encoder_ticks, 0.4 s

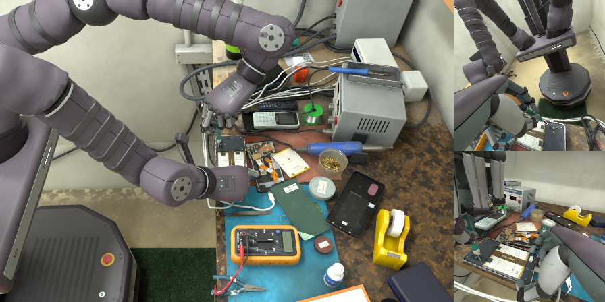R joints -42 49 -32 116 -33 -27 65, 637 15 796, 5 50 -86, 100 0 6, 37, tips 16 5 134, 15 81 134, 7 35 80, -9 32 70, -22 32 62. L joints -5 60 15 46 -1 107 -120, 614 113 881, -9 3 -100, 81 58 -5, 3, tips 15 -33 139, 24 -49 140, 7 -54 141, -9 -29 61, -22 -33 54. Torso joints 423. Camera 604 -506 1549, 3 63 -78, 100 -4 1
1575,2602,1682,3372,1675,1746,2787,37,16,5,134,15,81,134,7,35,80,-9,32,70,-22,32,62,1987,2728,2217,2576,2036,3266,682,3,15,-33,139,24,-49,140,7,-54,141,-9,-29,61,-22,-33,54,423

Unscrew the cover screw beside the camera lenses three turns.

1575,2604,1682,3372,1677,1744,2786,34,14,7,133,14,78,134,7,35,80,-9,32,69,-22,32,62,2008,2683,2200,2641,2092,3175,770,0,16,-41,137,23,-46,138,6,-48,138,-9,-29,61,-22,-33,55,422
